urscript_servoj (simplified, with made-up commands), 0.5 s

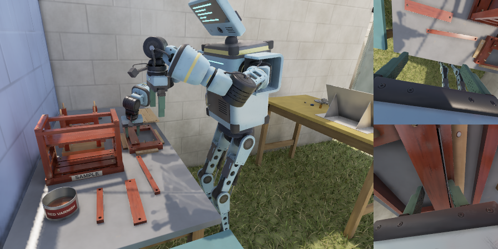R joints 80 1 -90 43 67 -87 135, 560 -103 866, -1 -26 -97, 100 -1 -1, 50. L joints 93 43 -59 77 79 -115 31, 527 342 1158, 0 0 -100, 0 -100 0, 110. Torso joints 512. Base. Camera 718 1080 1402, -36 -86 -37, -93 37 4
right: servoj([1.3999, 0.0234, -1.5707, 0.7469, 1.1686, -1.5181, 2.3563])
right: rq_move(139)
left: servoj([1.6167, 0.7483, -1.0222, 1.3515, 1.3719, -2.0107, 0.5359])
left: rq_move(0)
set_torso([0.512])
set_base([0.000, 0.000, 0.0000])

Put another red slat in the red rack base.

right: servoj([1.4314, 0.0659, -1.5469, 0.8313, 1.1788, -1.5705, 2.3788])
right: rq_move(125)
left: servoj([1.6165, 0.7484, -1.0222, 1.3525, 1.3723, -2.0112, 0.5370])
set_base([0.000, 0.000, -0.0001])
